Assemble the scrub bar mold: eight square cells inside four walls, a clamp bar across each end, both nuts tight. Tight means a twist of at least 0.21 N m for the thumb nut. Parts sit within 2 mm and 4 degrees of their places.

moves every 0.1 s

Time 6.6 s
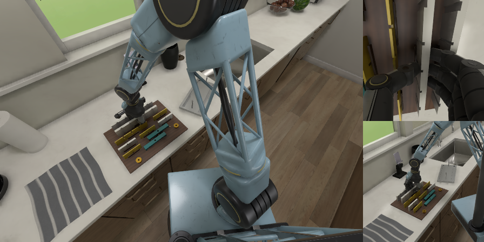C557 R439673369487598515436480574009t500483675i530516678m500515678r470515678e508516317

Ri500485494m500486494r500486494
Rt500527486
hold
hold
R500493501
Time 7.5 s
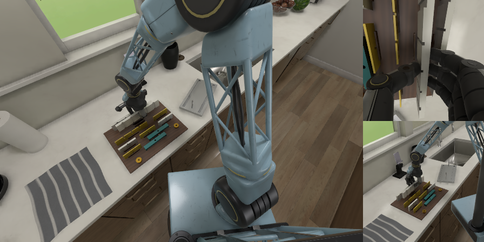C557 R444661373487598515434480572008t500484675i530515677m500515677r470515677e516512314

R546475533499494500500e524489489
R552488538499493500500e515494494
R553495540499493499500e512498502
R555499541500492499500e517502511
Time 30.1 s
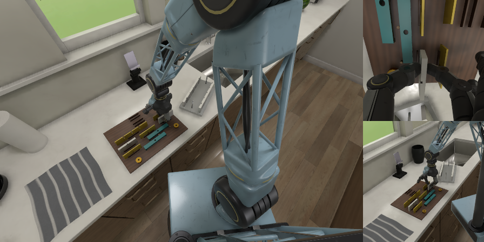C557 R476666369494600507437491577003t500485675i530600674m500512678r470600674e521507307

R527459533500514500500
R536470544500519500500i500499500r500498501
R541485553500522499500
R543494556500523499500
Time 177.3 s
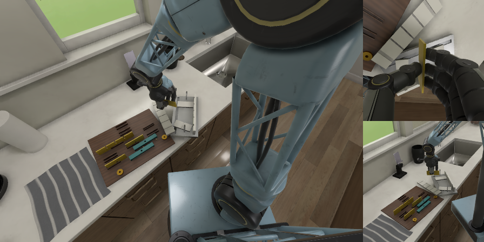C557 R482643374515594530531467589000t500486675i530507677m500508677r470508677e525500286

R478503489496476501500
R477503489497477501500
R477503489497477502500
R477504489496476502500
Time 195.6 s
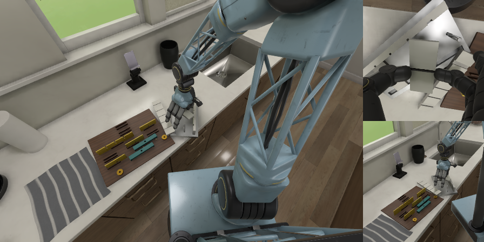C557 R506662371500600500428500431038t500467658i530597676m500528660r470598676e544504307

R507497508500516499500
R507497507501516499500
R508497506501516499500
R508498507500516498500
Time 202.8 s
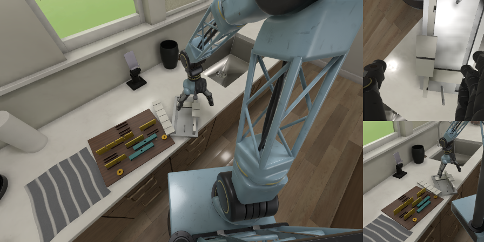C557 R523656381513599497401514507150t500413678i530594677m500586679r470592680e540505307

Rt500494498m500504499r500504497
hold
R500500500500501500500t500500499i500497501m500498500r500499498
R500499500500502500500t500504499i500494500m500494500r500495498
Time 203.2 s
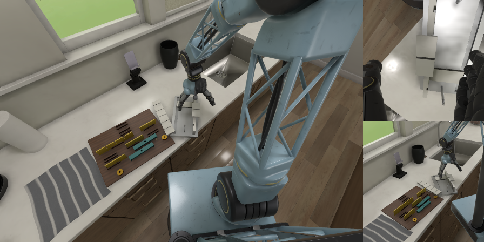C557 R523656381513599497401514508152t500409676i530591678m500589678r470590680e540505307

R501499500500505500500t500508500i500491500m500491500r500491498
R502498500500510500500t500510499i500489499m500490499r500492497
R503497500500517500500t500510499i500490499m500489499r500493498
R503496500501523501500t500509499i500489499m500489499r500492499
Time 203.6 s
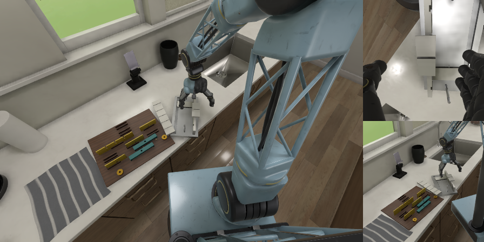C557 R523655381513599495403514521134t500419676i530578678m500577678r470578678e540505307

R503495499501527501500t500507500i500490500m500489500r500491500
R505495500501529500500t500506500i500489500m500490500r500490500
R504495500501529500500t500507500i500489500m500489500r500489500
R504495500501529501500t500507500i500488500m500489500r500489500
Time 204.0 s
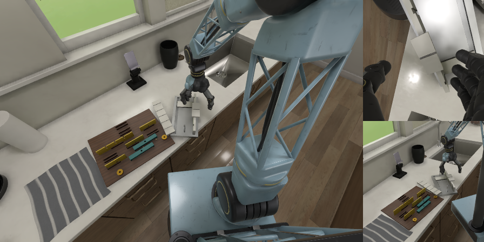C557 R525654381510599493419512558114t500427676i530565678m500564678r470567678e540504306

R504494500501529501500t500508499i500488500m500488500r500488500
R505494500500529500500t500508499i500488500m500488500r500488500
R504495500500529500500t500509500i500488500m500488500r500488500
R504495500501529501500t500510500i500488500m500488500r500488500
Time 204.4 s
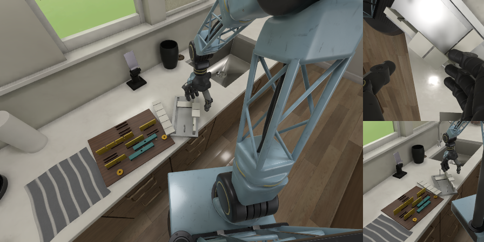C557 R526651381506599490449511585091t500436676i530551678m500550678r470553678e540504304

R505495499501529501500t500510500i500488500m500488500r500488500
R506495500500529501500t500511500i500488500m500488500r500488500
R505496500499529501500t500510500i500488500m500488500r500488500
R505497500498528502500t500511500i500488500m500488500r500488500
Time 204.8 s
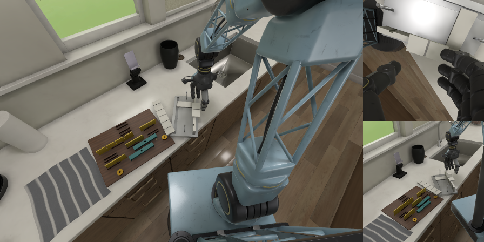C557 R528649381500599490488510599066t500447676i530537678m500536678r470539678e541503303

R505497500497528503500t500511500i500489500m500489500r500488500
R506498501496528504500t500512500i500496500m500496500r500494500
R507499500496528505500t500512500i500496500m500496500r500495500
R508500500495527506500t500512500r500496500
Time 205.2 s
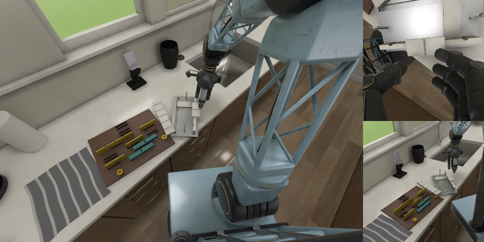C557 R530649380491599487527515595045t500459676i530528678m500527678r470529678e542503303

R508500500494527507500t500512500
R508501500493527508500t500501500r500499500
R508501500493527508500t500501500i500501500
R508501499493527508500t500502500i500499500r500499500
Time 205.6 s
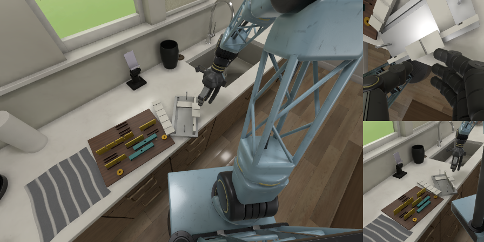C557 R533649380475596485559527576036t500466676i530526678m500525678r470526678e545504306

R507501499493527508500t500505500r500499500
R508502499493527509500t500505500
R508501499493527509500t500502499m500499500r500499500
R508501499493527508500t500501500i500501500m500501500r500501500
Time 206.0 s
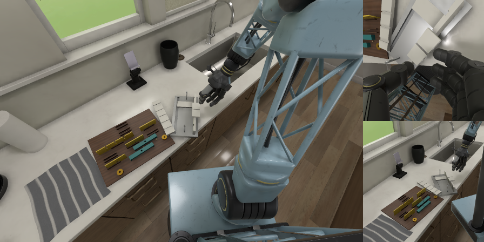C557 R536649380459590488578542546031t500471676i530525678m500525678r470525678e549505308

R507502499493527508500t500501500
R507505499494525510500i500500501m500501500r500501500
R507507499494521513500t500501500
R506511499495518515500t500501500i500499500r500499500
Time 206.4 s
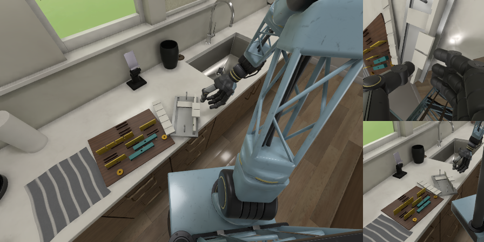C557 R538651380444583497582556513031t500471676i530526678m500526678r470526678e553506310

R504515500495514517500
R503520499497511519500
R502524500498508521500
R501525500499505522500
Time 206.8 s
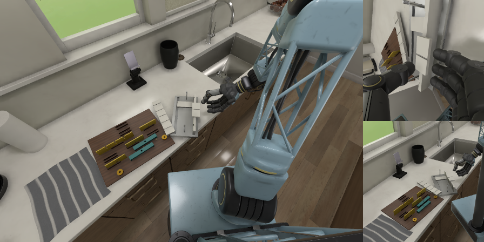C557 R538658380425566505566575497031t500472676i530525678m500526678r470525678e563513324

R501525500500502522500
R498525500501501518500
R495524500501500513500
R493518499501500508500
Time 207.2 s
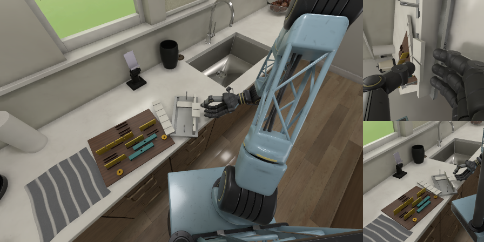C557 R537667380411545506545589496031t500472676i530525678m500526678r470525678e576528341

R495511500
R498504500
R498501500
hold
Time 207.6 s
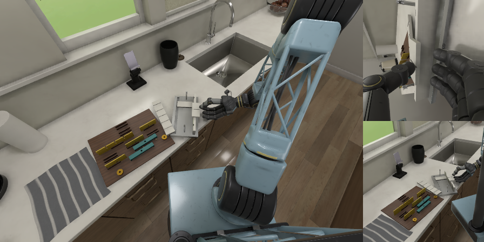C557 R536670380410542507542591497031t500472676i530525678m500526678r470525678e578532344

hold
hold
hold
R497499499
R495499499
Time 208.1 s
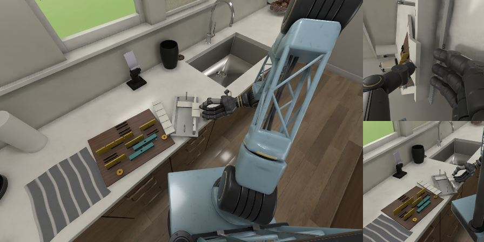C557 R535670380410542507542591497031t500472676i530525678m500526678r470525678e577531344

R494499499
R494499500
R494498499
R494499499500501500500
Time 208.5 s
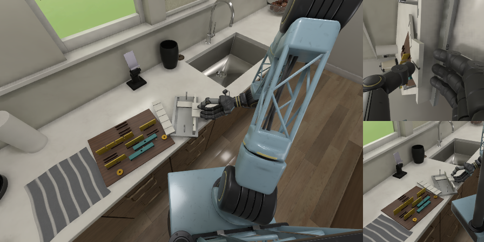C557 R533670380410542507542591497031t500472676i530525678m500526678r470525678e576531344

R494499500
R495500501
R494500501
R494500500
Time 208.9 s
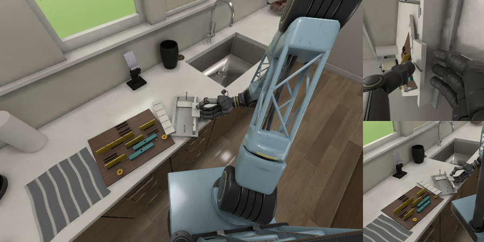C557 R531670380410542508542591496031t500472676i530525678m500526678r470525678e575530344

R494499500e493499501
R494499500
R493500500
R495500500
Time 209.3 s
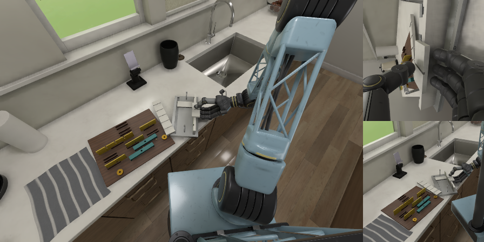C557 R528669380410542508542591496031t500472676i530525678m500526678r470525678e573530344

hold
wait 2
Rt500503500i500496500m500497500r500496500
Rt500505500i500495500m500496500r500495500
Rm500496500
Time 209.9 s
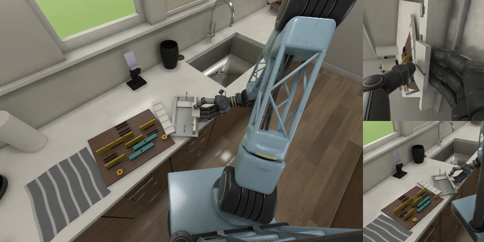C557 R527669380410542508542591496027t500474676i530523678m500524678r470523678e573530344

Rt500505500i500495500m500496500r500495500
Rt500505500i500495500m500496500r500495500
Ri500495500m500496500r500495500
Rt500504500i500495500m500496500r500495500
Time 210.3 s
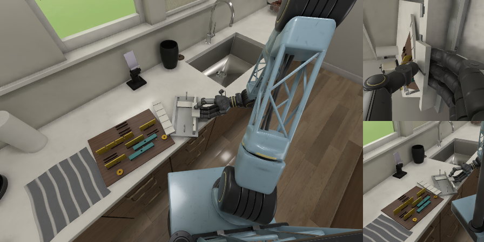C557 R527669380410542508542591496017t500479676i530517678m500520678r470517678e573530344

Rt500504500i500495500m500496500r500495500
Rt500504500i500495500m500496500r500495500
Rt500499500i500495500m500496500r500495500
Rt500499500i500500499m500496500r500500499
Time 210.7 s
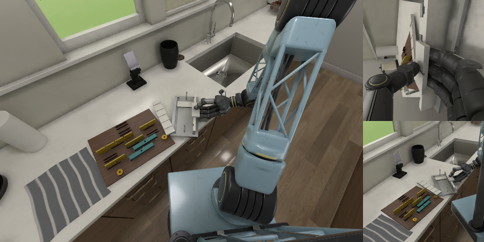C557 R527669380410542508542591496011t500481676i530513679m500515678r470513679e573530344

Ri500501499m500496500r500501499
Rm500495501
Ri500501500m500495500
Rt500507497i500497499m500497498r500497499
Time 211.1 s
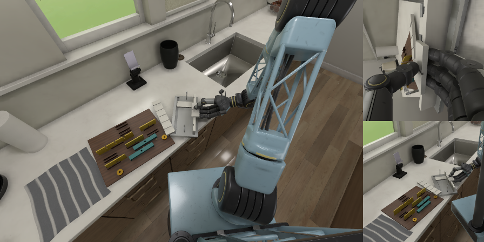C557 R527669380410542508542591496009t500480676i530514678m500512679r470514678e573530344

Rt500518492i500491497m500493495r500492497
Rt500528487i500486495m500488494r500486495
Rt500527486i500487494m500486493r500487494
Rt500526487m500486494r500487495
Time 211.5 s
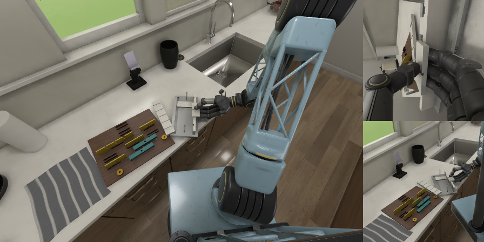C557 R527669380410542508542591496005t500483675i530511677m500511677r470511677e573530344

Ri500487495
Rm500486494
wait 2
R500498501
R501494500
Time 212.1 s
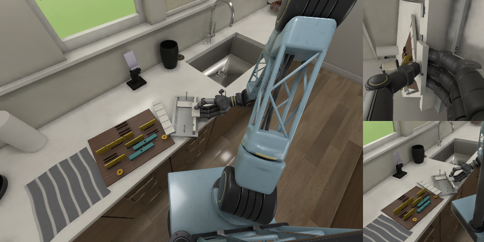C557 R528669380410542508542591496004t500483675i530511677m500511677r470511677e573530344

R503483500
R504472499500499499500
R501467499501498495500
R495469500502497491500
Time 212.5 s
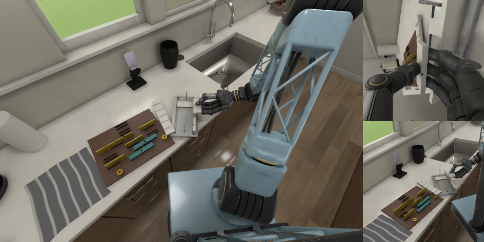C557 R528658380412546507546589498004t500483675i530511677m500511677r470511677e570522335

R490472501503497488500
R489475501503496486500
R486479501503495484500
R482484501504494481500
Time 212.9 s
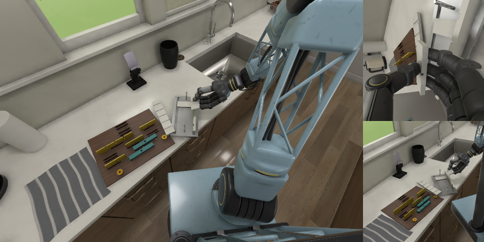C557 R524649380422563504563577504004t500483675i530511677m500511677r470511677e559510319

R479489501505494479500
R477492501505494478500
R477493501505494477500
R476493501505494477500
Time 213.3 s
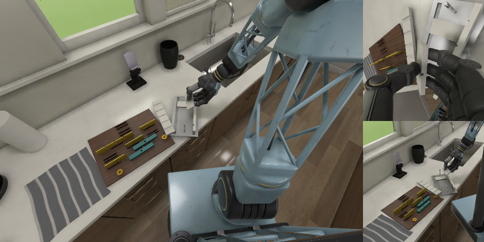C557 R515647381445584503583554515004t500483675i530511677m500511677r470511677e548503304

R476492500505493477500
R476493500505493477500
R477493501505494477500
R477494501505494478500
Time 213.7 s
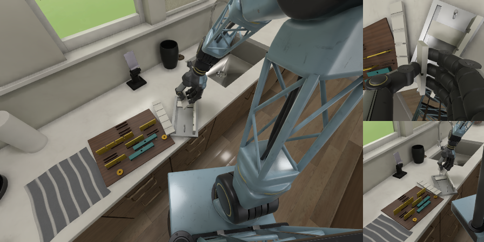C557 R507644381474596505594524526004t500483675i530511677m500511677r470511677e541500294

R477494500505494478500
R478495501505494478500
R477496500505494478500
R477496500505494478500
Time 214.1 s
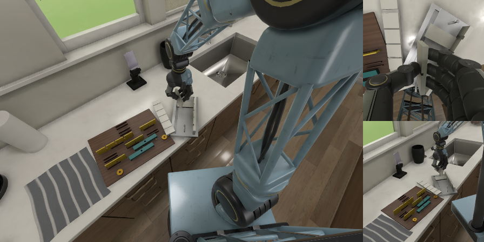C557 R498642382503599511593494535004t500483675i530511677m500511677r470511677e533500292

R476497499505493479500
R474497498504491480500
R472498496503489483500
R471499494503487486500
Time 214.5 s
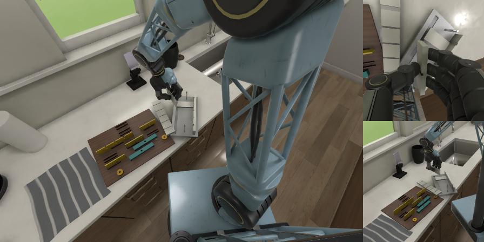C557 R488640382526595518583469546004t500483675i530511677m500511677r470511677e523503294

R469500492502484490500
R466501490501482492500
R464502488499480495500
R462503487498478498500
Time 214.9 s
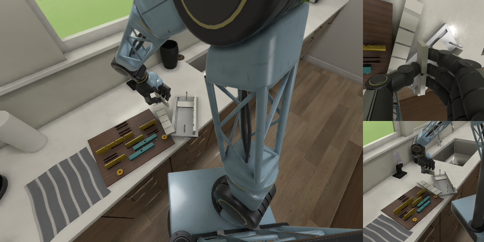C557 R474641378530592526565461566004t500483675i530511677m500511677r470511677e516505294

R461503486498477501500
R461503486497476501500
R460503486497476501500
R460503486497476502500
